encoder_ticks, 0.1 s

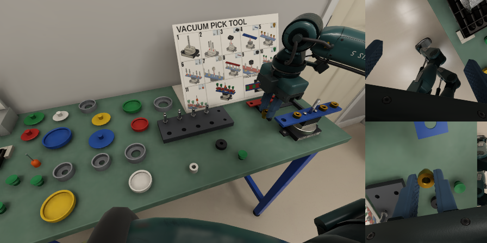R joints 86 77 -80 112 -89 95 -56, 395 -372 117, 0 0 -100, -100 -1 0, 21. L joints 90 107 -64 119 -77 112 -120, 252 479 217, 1 0 -100, 70 -71 0, 110. Torso joints 404. Base. Head -18 45. Camera 106 -25 454, 67 -22 -71, -31 -95 0
3025,2926,1133,3322,1040,3134,1412,21,3069,3261,1318,3404,1170,3320,678,110,404,0,0,2048,1843,2561

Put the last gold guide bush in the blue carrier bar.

3021,2991,1146,3304,1043,3142,1330,0,3069,3261,1318,3404,1169,3320,678,110,404,0,0,2048,1844,2561
